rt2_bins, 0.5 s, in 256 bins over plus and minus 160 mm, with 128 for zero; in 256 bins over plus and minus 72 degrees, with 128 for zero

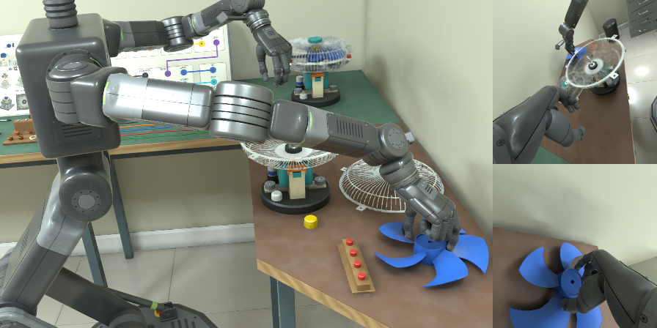R 637 -461 43, 0 1 -100, 67 -75 -1, 44, tips 15 6 125, 15 87 126, 6 44 74, -10 40 66, -21 39 59. L 490 93 228, 0 0 -100, -37 93 0, 37, tips 15 -21 124, 24 -72 125, 6 -73 125, -10 -40 66, -21 -39 60. Camera 110 -1194 688, 19 86 -47, 96 -26 -7

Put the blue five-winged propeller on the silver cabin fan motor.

0 128 127 127 127 128 129 151 128 131 128 128 125 128 128 128 128 128 128 128 128 128 128 128 128 128 128 128 128 157 128 128 128 128 128 128 128 128 128 128 128 128 128 128 128
